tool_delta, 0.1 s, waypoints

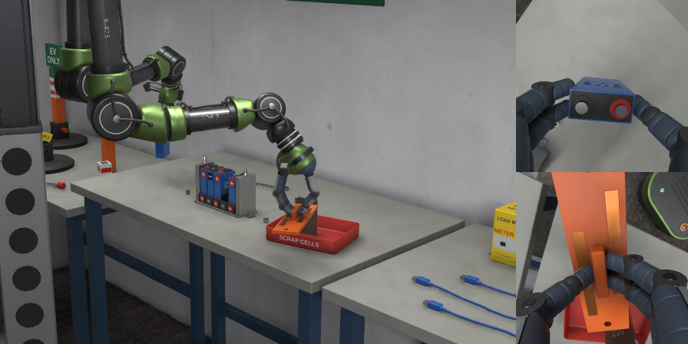R 88 567 1688, 0 100 0, -95 0 30, 7, tips 0 -13 145, 12 10 146, -12 10 146. L -298 526 2356, -24 97 6, 22 -1 98, 50, tips 0 33 145, 12 -34 147, -12 -34 146. Base. Camera 708, 0 27 96, 100 0 0

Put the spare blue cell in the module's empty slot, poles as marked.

R500500499500500500493t500513495i500487494m500486494 L438446455499500507485t500479494i500518496m500519496 B500500500
